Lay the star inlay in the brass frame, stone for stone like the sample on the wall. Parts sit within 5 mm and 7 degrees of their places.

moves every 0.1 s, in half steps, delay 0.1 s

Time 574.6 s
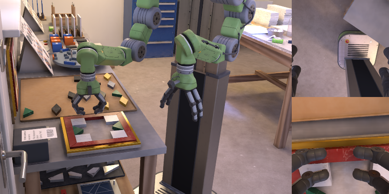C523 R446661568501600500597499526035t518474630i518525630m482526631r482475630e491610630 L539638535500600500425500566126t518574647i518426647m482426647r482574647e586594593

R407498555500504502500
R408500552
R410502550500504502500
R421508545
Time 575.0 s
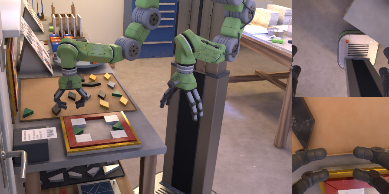C523 R426661580501600500597499524035t518474630i518525630m482526631r482475630e483608630 L539638535500600500425500566126t518574647i518426647m482426647r482574647e586594593

R437514537500502502500
R457516525500502502500
R475512517
R492506508
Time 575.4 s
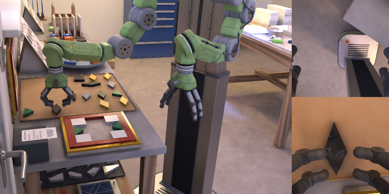C523 R412664587501600500598499522035t518474630i518525630m482526631r482475630e476607630 L539638535500600500425500566126t518574647i518426647m482426647r482574647e586594593

hold
R502498500
hold
hold
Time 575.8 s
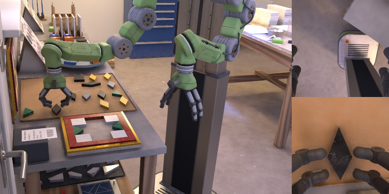C523 R410665588500600500598500521035t518474630i518525630m482526631r482475630e475607630 L539638535500600500425500566126t518574647i518426647m482426647r482574647e586594593

hold
hold
R502498500
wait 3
R502506501
R502514501
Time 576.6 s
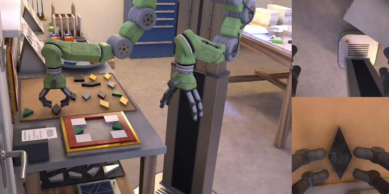C523 R410665588500600500598500521035t518474630i518525630m482526631r482475630e475607630 L539638535500600500425500566126t518574647i518426647m482426647r482574647e586594593

R502516501
R502514501
R502510501
Rt500504500i500497500m500497500r500503500
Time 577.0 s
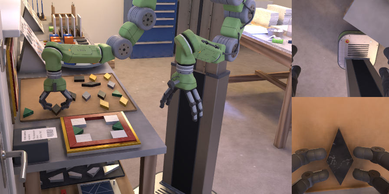C523 R410669588500600500598500521035t518474630i518525630m482526631r482475630e475607630 L539638535500600500425500566126t518574647i518426647m482426647r482574647e586594593

Rt500507500i500495500m500495500r500505500
hold
Ri500495500m500495500r500505500
Rt500496500i500495500m500495500r500505500
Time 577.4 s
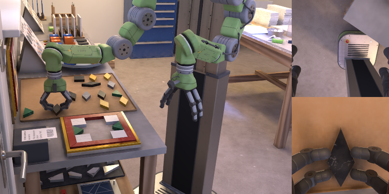C523 R410669588500600500598500521025t518480630i518521630m482521631r482479630e475608630 L539638535500600500425500566126t518574647i518426647m482426647r482574647e586594593

Ri500501500m500499500r500505500
Rt500499500i500497499m500497499r500503499
Rt500505498i500493496m500493496r500508496
Rt500509497i500488494m500488494r500512494
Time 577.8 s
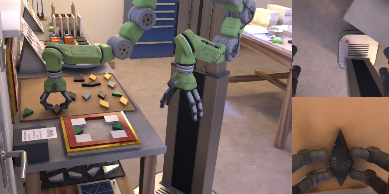C523 R410669588500600500598500521027t518478630i518520631m482520631r482481631e475608630 L539638535500600500425500566126t518574647i518426647m482426647r482574647e586594593

R500500500t500507497i500487494m500487493r500513493
hold
R502492501
R502482501
R502466500500502500500
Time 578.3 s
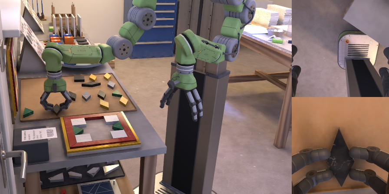C523 R411669588500600500598500521024t518479630i518520631m482520631r482480631e475607630 L539638535500600500425500566126t518574647i518426647m482426647r482574647e586594593

R505456495500504500500
R514456482500510500500
R525466469500518500500
R539482453500528500500
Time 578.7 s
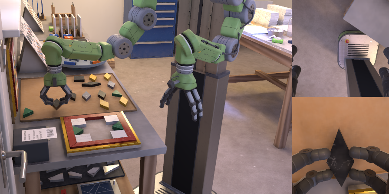C523 R412661586500600500598500518024t518479630i518520631m482520631r482480631e475606629 L539638535500600500425500566126t518574647i518426647m482426647r482574647e586594593

R550492438500536500500
R558498427500542498500
R563498422500546498500
R566498419500548500500
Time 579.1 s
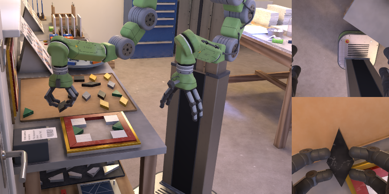C523 R421659574500600500600500493024t518479630i518520631m482520631r482480631e478606625 L539638535500600500425500566126t518574647i518426647m482426647r482574647e586594593

R566498419500548500500
R564498420498548500500
R564498420498548500500
R562498420498548499500
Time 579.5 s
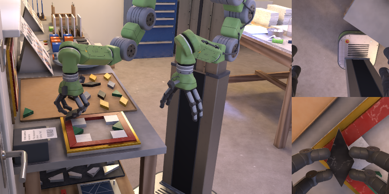C523 R435659556500600501591501458024t518479630i518520631m482520631r482480631e481606617 L539638535500600500425500566126t518574647i518426647m482426647r482574647e586594593

R561498424498546499500
R553502435498540499500
R542506448498532500500
R528508466500522500500
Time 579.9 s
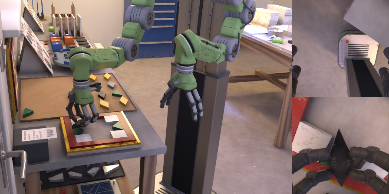C523 R448659540500600500573500431024t518479630i518520631m482520631r482480631e483603608 L539638535500600500425500566126t518574647i518426647m482426647r482574647e586594593

R516508481500512500500
R506504492498506499500
hold
hold
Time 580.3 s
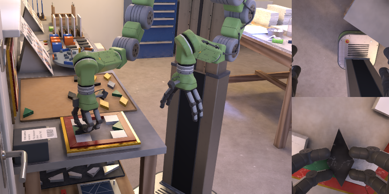C523 R452661534500600500564500423024t518479630i518520631m482520631r482480631e484602604 L539638535500600500425500566126t518574647i518426647m482426647r482574647e586594593

hold
hold
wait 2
R499498504
hold
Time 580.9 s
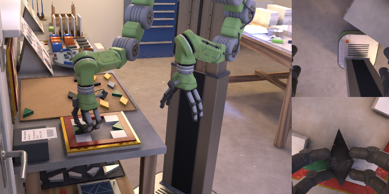C523 R452661534501600500564499423024t518479630i518520631m482520631r482480631e484602605 L539638535500600500425500566126t518574647i518426647m482426647r482574647e586594593

hold
hold
R503500503500502502500
R503502503502504501500
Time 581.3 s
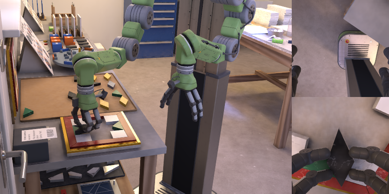C523 R452661535500600500564500423024t518479630i518520631m482520631r482480631e484602605 L539638535500600500425500566126t518574647i518426647m482426647r482574647e586594593

R501506504
R500508502
R500512502
R500512502t501507496i500487493m500488494
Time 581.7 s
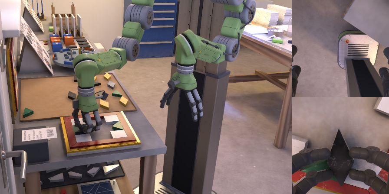C523 R452663535500600501563501422024t518479630i518520631m482520631r482480631e484602605 L539638535500600500425500566126t518574647i518426647m482426647r482574647e586594593

R500508502
R500504502t500505497i500490495m500491496r500510495
Rt499501500i500496499m500497499r500504499
Rt499499500i500501500m500501500r500499500
